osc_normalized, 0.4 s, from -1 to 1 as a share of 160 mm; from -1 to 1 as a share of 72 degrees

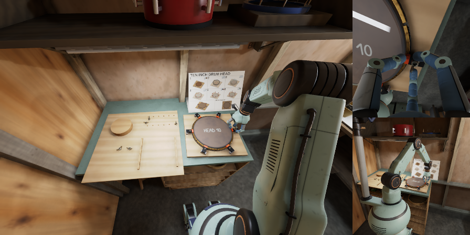R 467 -222 66, 0 0 -100, -34 -94 0, 27, tips 0 -20 147, 18 2 145, -20 18 148. Base. Head -5 50. Camera 49 204 707, 64 -6 -77, -9 -100 0

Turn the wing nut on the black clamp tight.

[0.009, -0.004, 0.002, 0.000, 0.002, -0.180, 0.82, 0.000, 0.000, 0.000, 0.012, 0.024, 0.006, 0.022, -0.015, -0.010, 0.000, 0.000, 0.000, 0.000, 0.000]
